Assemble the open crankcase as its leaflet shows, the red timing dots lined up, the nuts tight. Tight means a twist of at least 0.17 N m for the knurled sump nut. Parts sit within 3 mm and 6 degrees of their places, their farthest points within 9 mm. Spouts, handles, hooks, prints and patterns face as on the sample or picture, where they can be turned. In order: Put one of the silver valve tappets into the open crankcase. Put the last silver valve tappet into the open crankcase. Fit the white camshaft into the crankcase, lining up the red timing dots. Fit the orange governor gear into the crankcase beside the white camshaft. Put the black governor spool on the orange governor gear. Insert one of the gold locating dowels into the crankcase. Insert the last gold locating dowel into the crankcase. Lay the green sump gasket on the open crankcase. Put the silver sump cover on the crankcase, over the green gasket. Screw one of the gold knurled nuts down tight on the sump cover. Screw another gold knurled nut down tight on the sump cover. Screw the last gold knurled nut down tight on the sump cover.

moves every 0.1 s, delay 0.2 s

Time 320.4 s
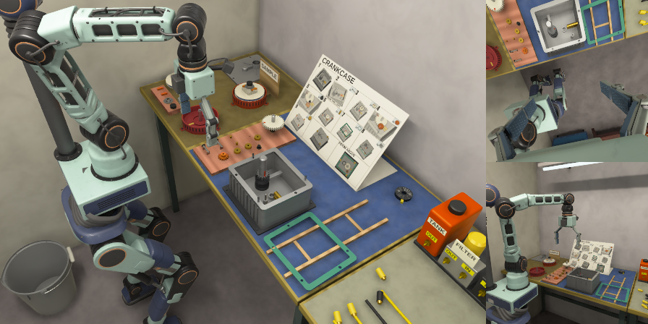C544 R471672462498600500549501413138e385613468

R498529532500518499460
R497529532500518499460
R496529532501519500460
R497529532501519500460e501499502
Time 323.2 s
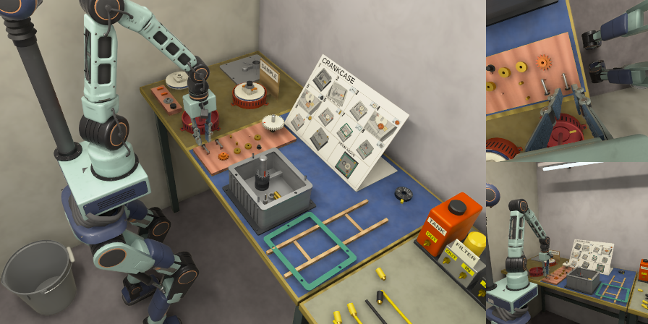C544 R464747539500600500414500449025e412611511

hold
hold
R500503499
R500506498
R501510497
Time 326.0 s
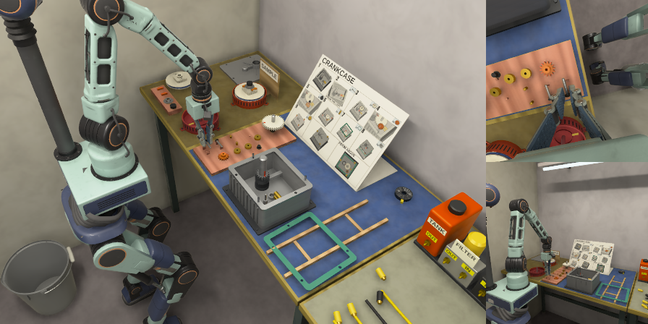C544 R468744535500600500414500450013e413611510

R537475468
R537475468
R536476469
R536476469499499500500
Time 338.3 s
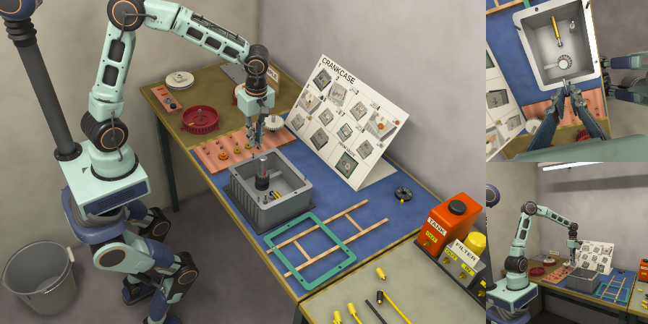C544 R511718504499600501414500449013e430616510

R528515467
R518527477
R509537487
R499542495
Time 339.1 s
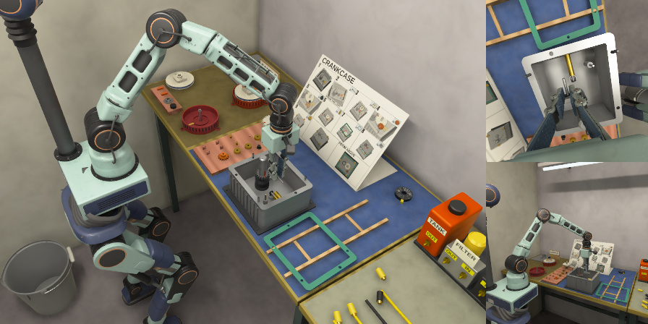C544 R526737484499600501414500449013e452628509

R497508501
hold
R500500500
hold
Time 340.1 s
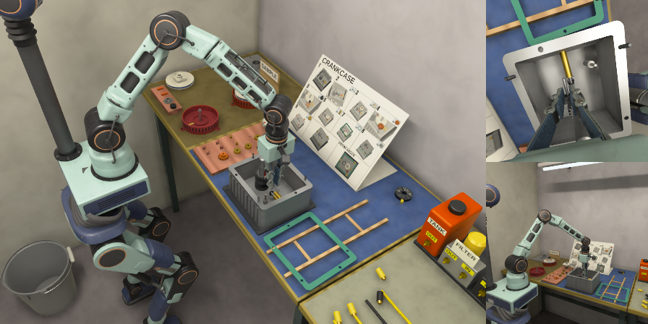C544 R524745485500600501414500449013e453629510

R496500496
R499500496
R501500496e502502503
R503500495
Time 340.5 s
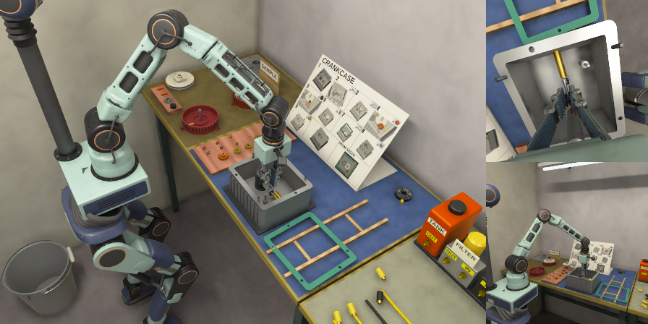C544 R521745484499600502414500449013e452628509

R504500493
R505500490
R504500492
R503500494
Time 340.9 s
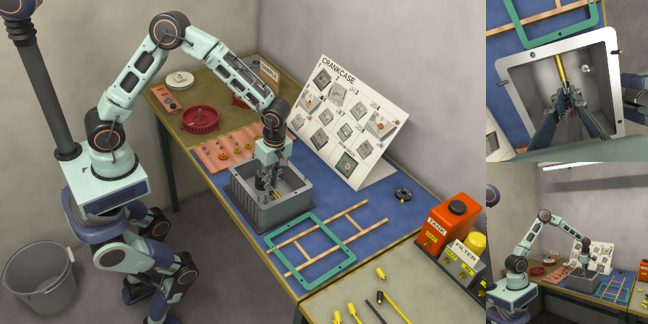C544 R522745482499600502414500449013e454629509

hold
hold
hold
R500500500500500500510
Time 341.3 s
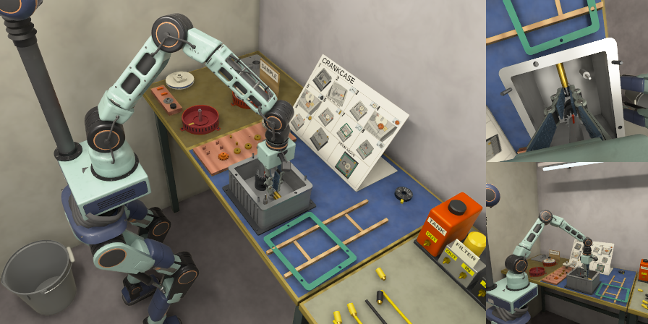C544 R523745479499600502414500449013e455630508

R500500500500500500506
hold
R500500500
hold
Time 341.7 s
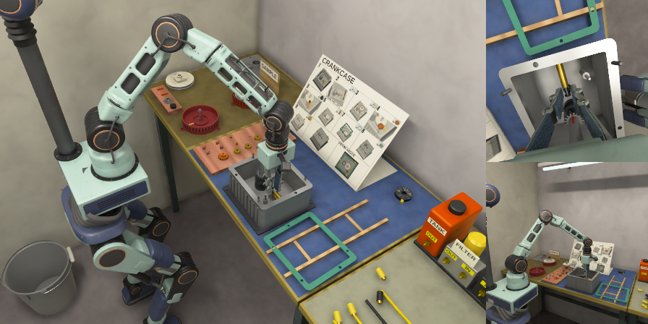C544 R523745479499600502414500449019e455630508

R499501502
R497502506
R495502509
R494502510
R494503509
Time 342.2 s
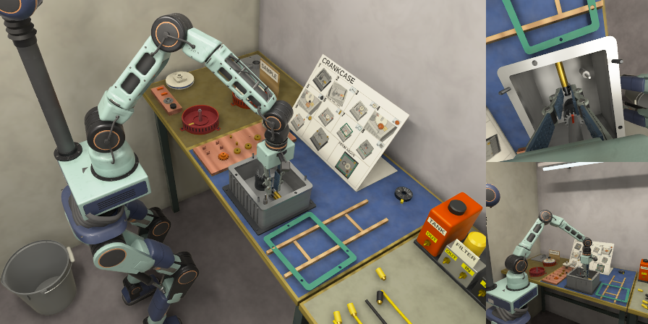C544 R523746480499600502414500449019e454630508

R496503508
R498504504
R499506501
R500507500
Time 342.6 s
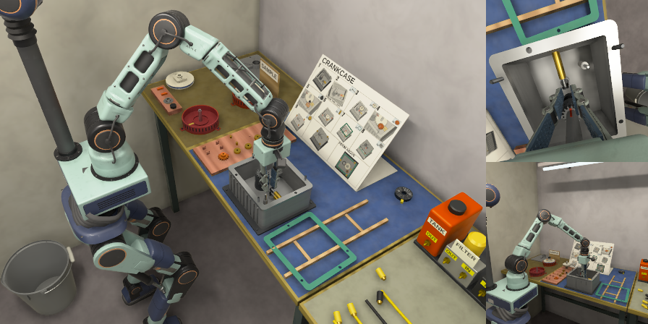C544 R520747484499600501414500449019e453629510

R500507500
hold
hold
hold
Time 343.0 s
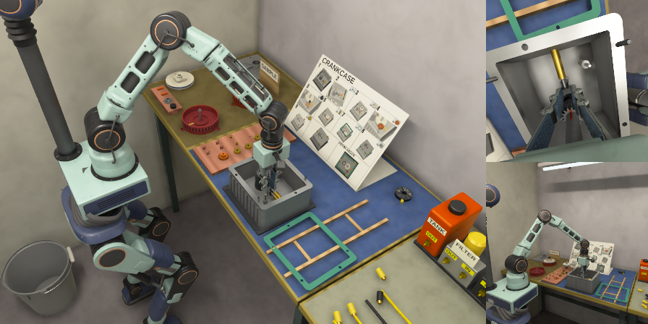C544 R520749484499600502414500449019e454630510

R500500500500500500487
hold
hold
hold
hold
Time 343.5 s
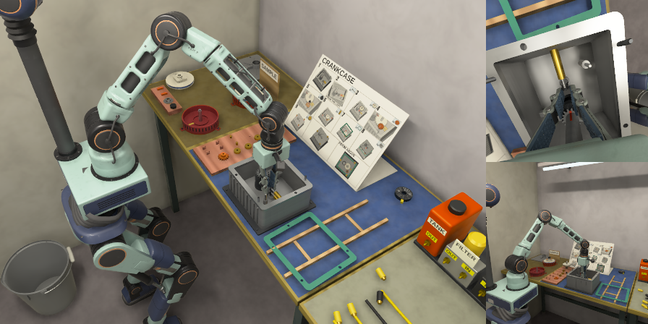C544 R520750484499600502414500449012e454630510

hold
R501500499
R502500497
R504500494
R505500491
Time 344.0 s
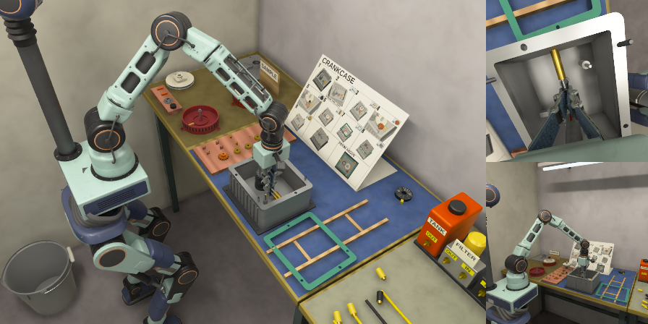C544 R520750484499600502414500449003e454630510

R505501491
R504501493
R503500495
R502500497
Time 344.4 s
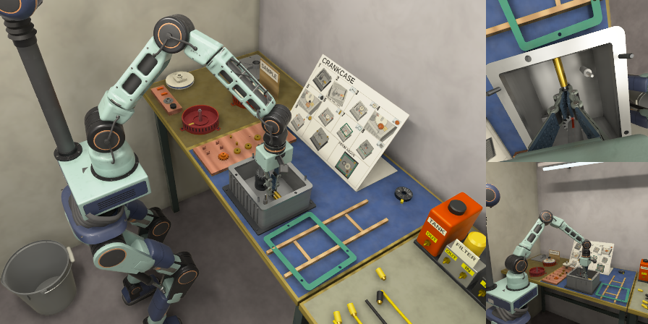C544 R522750481499600502414500449003e456631508

R501500498
hold
hold
R499499500
R499496502
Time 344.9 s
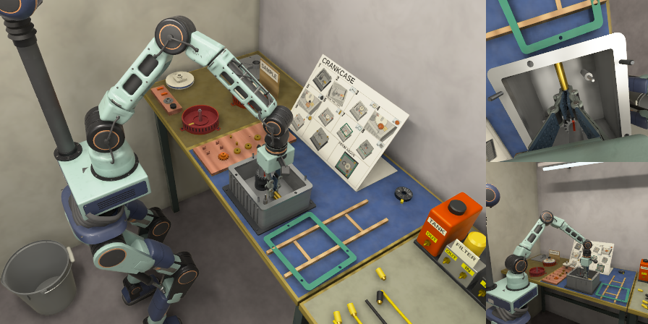C544 R523750479499600502414500449003e457632508

R498489503500499500500
R498482503500498500500
R499472502500493500500
R500463501500488500525
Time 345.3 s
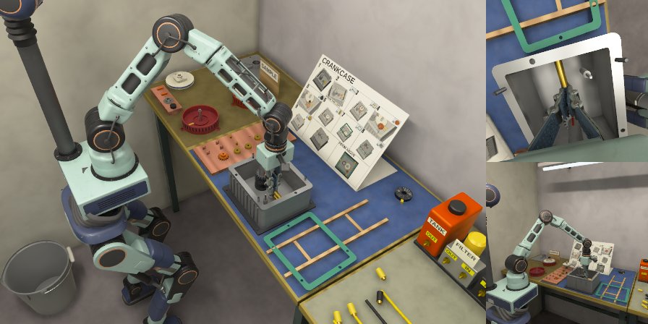C544 R522747480499600502415500448003e455631508

R500458501500485500500
R500457502500482500500
R500460507500481500500
R501466514500481501500
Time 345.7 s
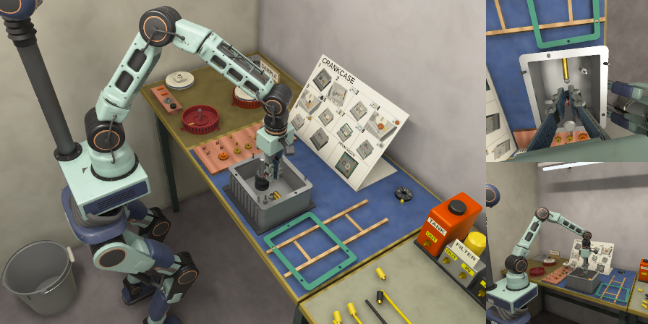C544 R522731481499600501426500433017e448625506

R502479526500481501500
R503491537500481500500
R503498544500481500500
R503501545500481500500
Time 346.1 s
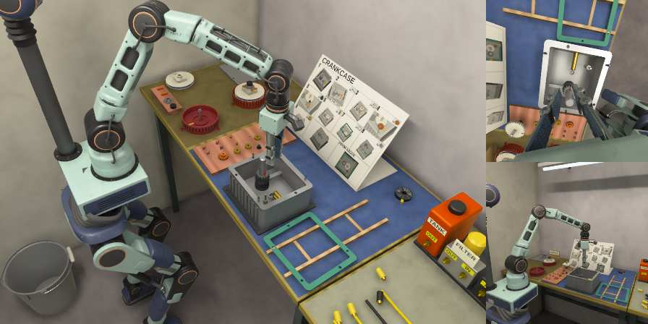C544 R523718489499600501448501415028e442621505

R503504545500481500500
R503506545500481500500
R503508546500481500500
R503509544500482500500
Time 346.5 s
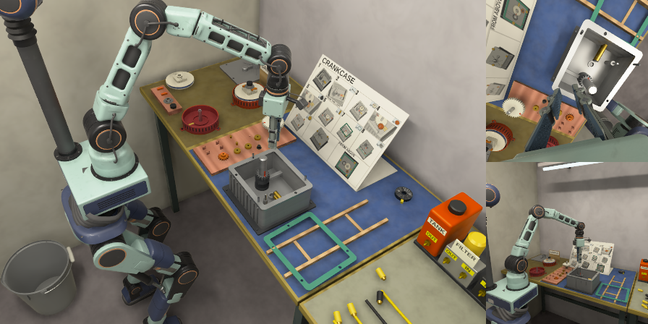C544 R524719508499600501474500403028e441621510

R503509545500481500500
R503509544500481499500
R503509545501482499500
R503509545501482500500
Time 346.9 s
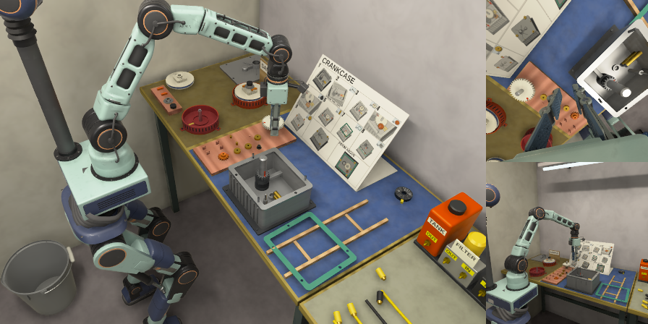C544 R525723527499600500503500400028e443624516

R503509544500481500500
R503509544500481500500
R502509543500482500500
R502510540500483499500
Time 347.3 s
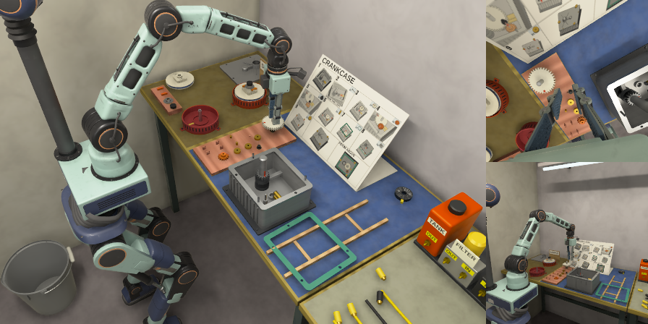C544 R527727547499600500530500405028e447628522

R502510530501487499500
R502510520501492500500
R501509509500496500500
R500507502
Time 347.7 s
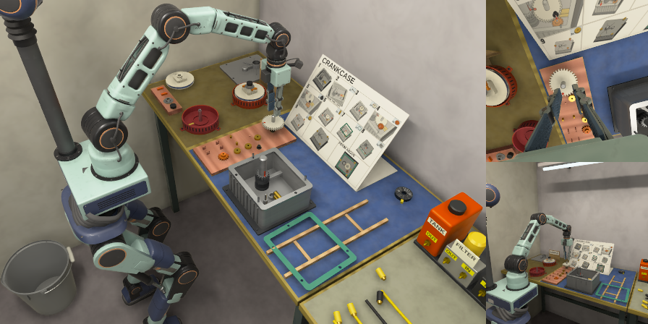C544 R527731562500600500551500414028e450634528

R500503499
R500501499
hold
hold
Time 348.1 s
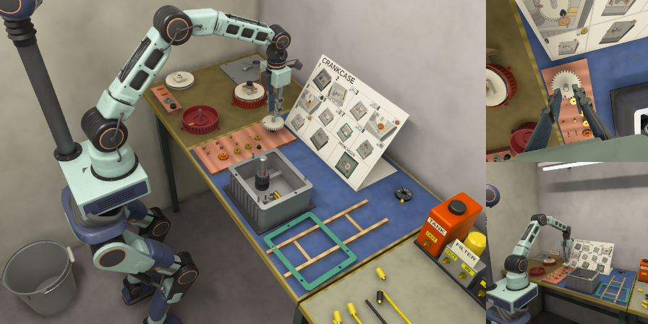C544 R528733563500600499553500415028e452636529

R500500500
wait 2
R500503500
R500506500
R500510500
R500513501
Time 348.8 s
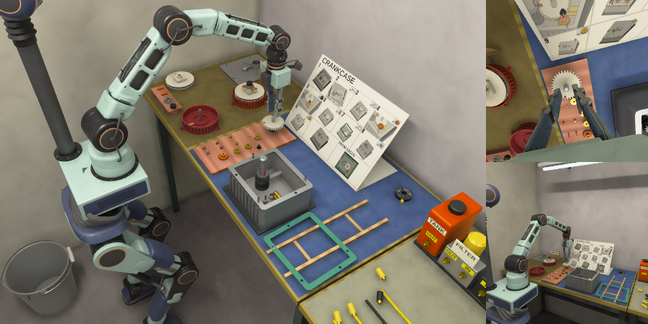C544 R527734563500600500553500415028e452636530

R500514501e501504506
R500514501
R500511500
R500508500
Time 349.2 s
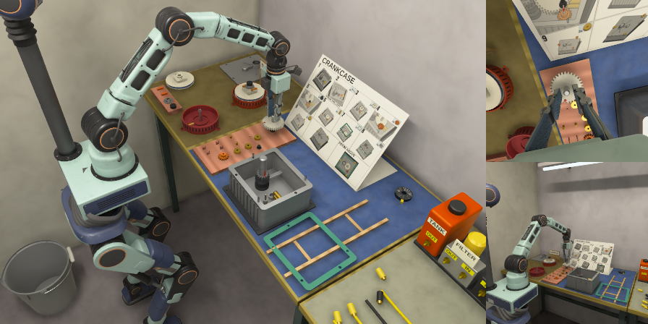C544 R527739563500600500553500415028e453637531

hold
hold
R500500500500500500472
hold
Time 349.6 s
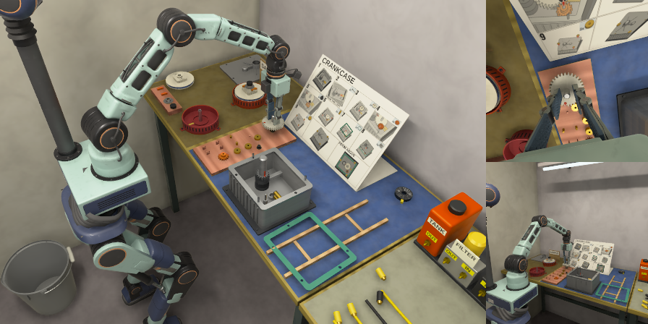C544 R527742563499600500553500415028e453639532

hold
hold
hold
hold
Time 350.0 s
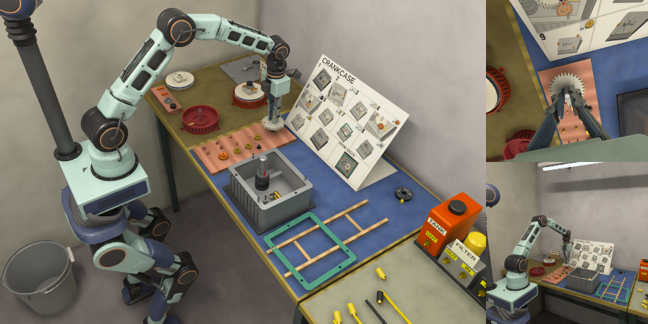C544 R527742563499600500553500415013e453639532

hold
hold
hold
hold
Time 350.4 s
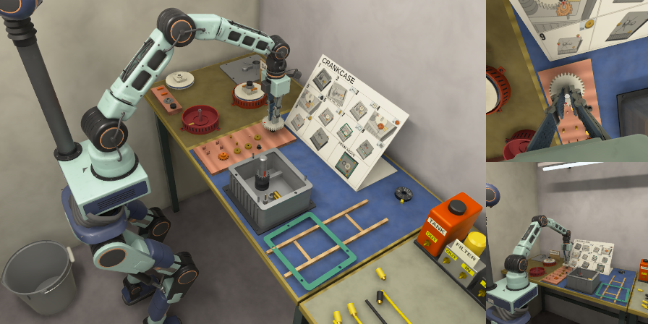C544 R527742563499600499553500415013e453639532

R500497500
R500494500
R500487500500502500500
R500481498500505500500
R499473491501509500500
R499469481501513500500
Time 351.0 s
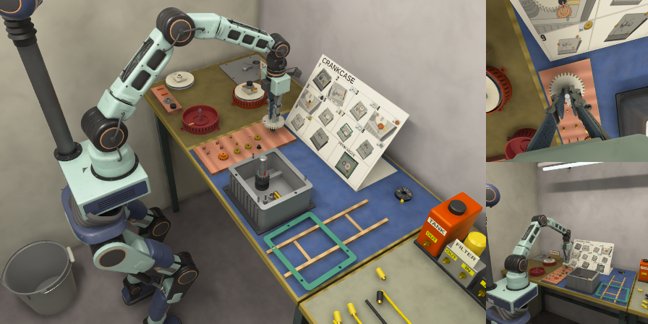C544 R527740563499600500552500414012e453638531

R499469467500517500500
R500473459500518500500
R500474454500519500500
R499475452500519501500
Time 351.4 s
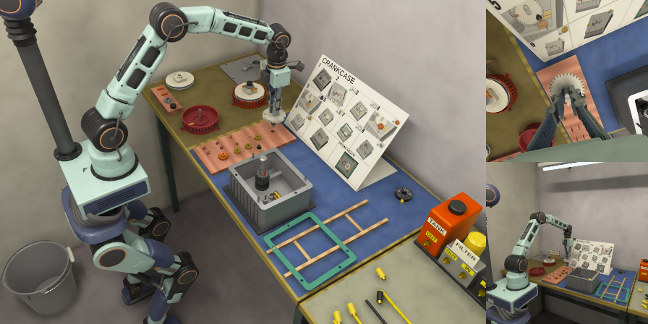C544 R527728556500600500535500406012e448632527

R498477452500519501500
R499477451500519500500
R499479451500518500500
R499481450500518501500
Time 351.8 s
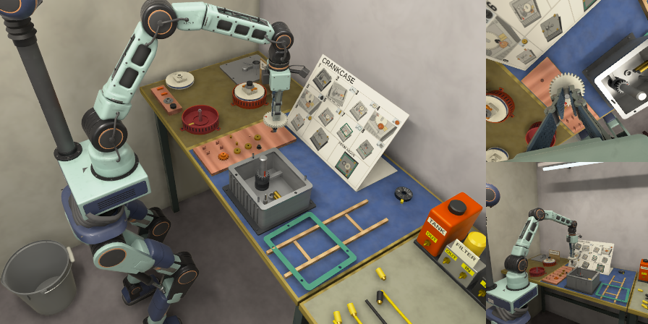C544 R527717535499600501507501400012e444625518

R499483449499519501500
R499484449499519501500
R499487449500519500500
R499490449500519500500
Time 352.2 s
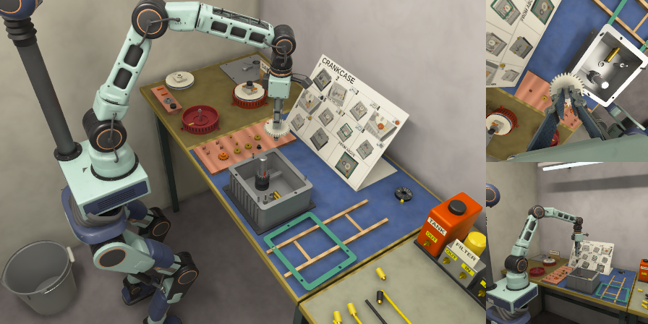C544 R526709514499600501479501402012e441621511

R498498450500518500500
R499507453499518500500
R498520462499515501500
R497529473500511501500
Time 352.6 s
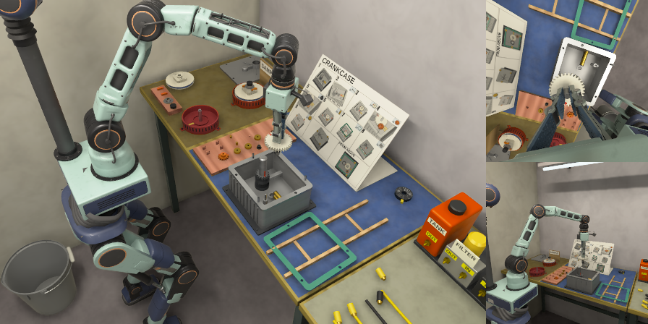C544 R526705492499600502453501412012e441620505

R496536484500506500500
R495537493
R495532500
R497524501499500500500
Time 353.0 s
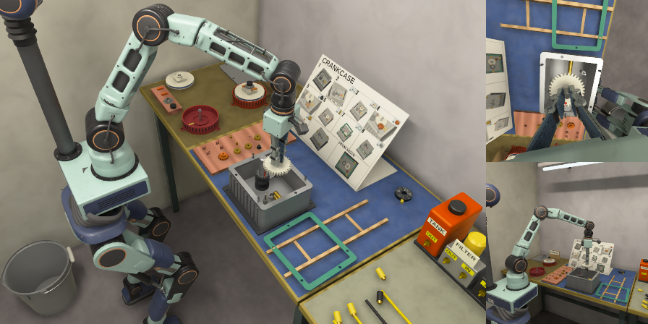C544 R525717479498600502438501421012e446623503

R498514500
R499507500
hold
hold
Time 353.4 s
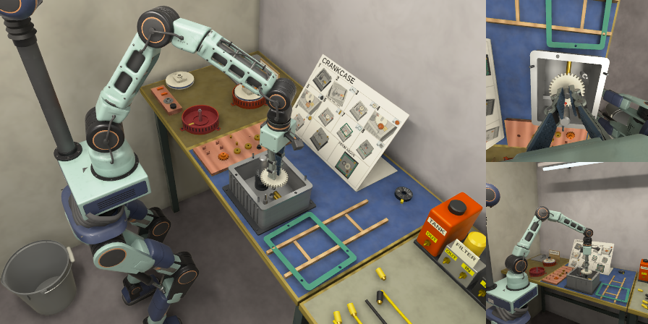C544 R524728479498600501438500422012e448624504

hold
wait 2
R499502501
R499505502
R499510503e504504505
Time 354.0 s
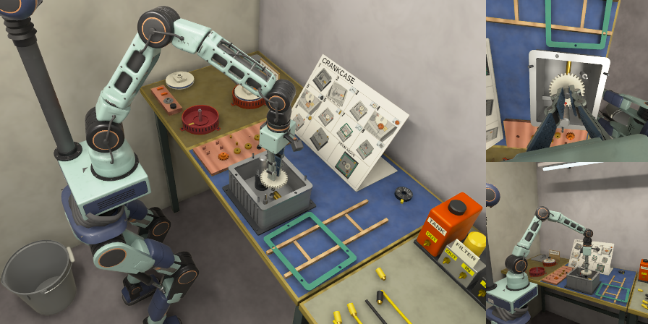C544 R523729479498600501438500422012e448624504

R499513502
R499512501
R499509500500499500500
R500507500
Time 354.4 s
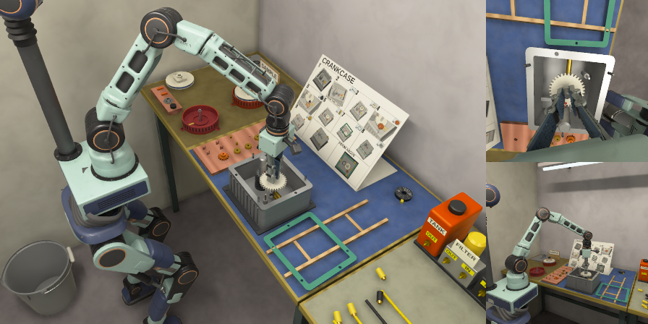C544 R523734480498600501438500422012e449625505

R500505500
R500504500
R500506500
R500508500
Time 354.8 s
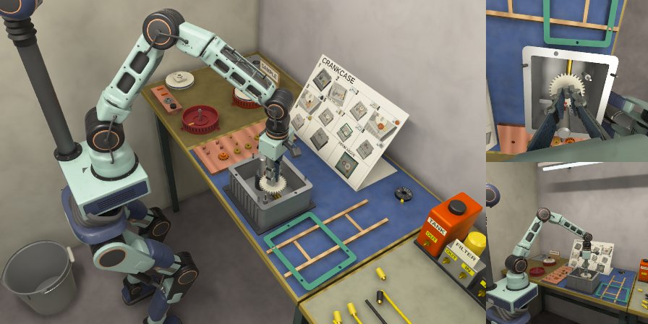C544 R523736480498600501439500421012e450626505

R500506502
R499501501
hold
hold
